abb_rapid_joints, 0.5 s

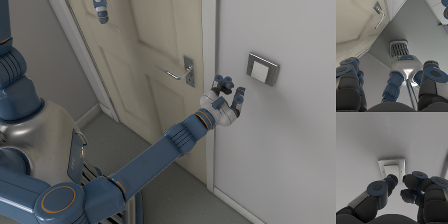R joints 29 69 54 81 -48 -18 -107, 738 -19 1170, 81 59 0, -58 80 17, 5, tips 0 0 114, 15 27 95, -15 27 96. L joints -25 17 -2 65 -19 106 109, 423 146 1406, 0 0 -100, 0 -100 0, 115, tips 0 72 116, 15 -71 117, -15 -71 117. Torso joints 265. Camera 586 -533 1838, -5 58 -81, 99 -7 -11
T_ROB_R: MoveAbsJ [28.8,69.3,54.3,81.3,-48.3,-17.6,-107.3], vmax, fine, tool0;
T_ROB_R: g_MoveTo 5.3;
T_ROB_R: Set_thumb [0.0,-0.5,114.1];
T_ROB_R: Set_index [15.1,27.5,95.4];
T_ROB_R: Set_middle [-15.3,27.4,95.6];
T_ROB_L: MoveAbsJ [-24.9,16.8,-1.6,64.7,-18.6,105.9,109.4], vmax, fine, tool0;
T_ROB_L: g_MoveTo 114.6;
T_ROB_L: Set_thumb [0.0,72.0,115.6];
T_ROB_L: Set_index [15.2,-70.6,117.3];
T_ROB_L: Set_middle [-15.2,-70.6,117.3];
Set_torso [265.1];

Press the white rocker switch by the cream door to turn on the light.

T_ROB_R: MoveAbsJ [26.6,71.9,55.7,76.1,-50.8,-14.8,-105.9], vmax, fine, tool0;
T_ROB_R: g_MoveTo 5.4;
T_ROB_R: Set_thumb [0.0,0.0,114.0];
T_ROB_R: Set_index [15.1,27.0,95.3];
T_ROB_R: Set_middle [-15.3,27.3,95.7];
